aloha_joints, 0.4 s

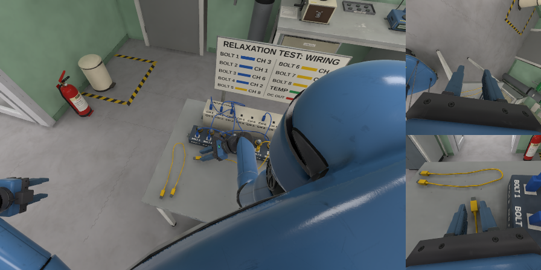R joints 42 5 67 54 -87 70, 446 -300 883, 44 70 -57, 84 -54 0, 29. L joints 17 14 112 26 -106 -134, 556 265 1124, 40 -32 -86, 67 -54 51, 40. Torso joints 838. Base. Head -36 57. Camera 87 -41 1750, 44 -32 -84, -58 -81 0
[0.301, 0.251, 1.947, 0.452, -1.846, -2.347, 0.42, 0.730, 0.088, 1.168, 0.947, -1.525, 1.224, 0.31, 0.838, 0.000, 0.000, 0.000, -0.624, 0.995]

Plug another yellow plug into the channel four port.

[0.301, 0.251, 1.947, 0.453, -1.846, -2.347, 0.42, 0.685, 0.096, 1.118, 0.961, -1.460, 1.217, 0.29, 0.838, 0.000, 0.000, 0.000, -0.621, 0.995]
